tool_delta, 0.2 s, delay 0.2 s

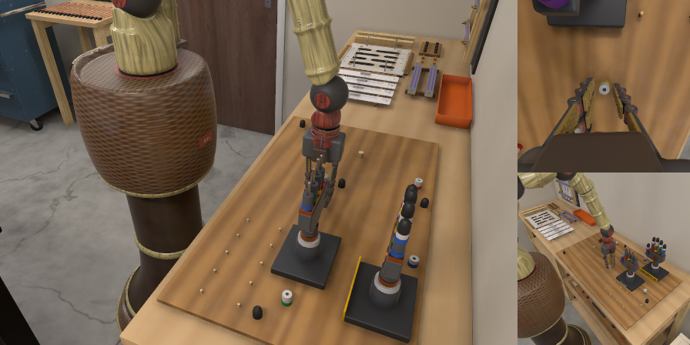R 149 639 790, 0 100 0, -94 0 34, 32. Base. Camera 693, 0 58 81, 100 0 0

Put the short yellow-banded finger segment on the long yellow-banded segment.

R500501510500500500500 B500500500
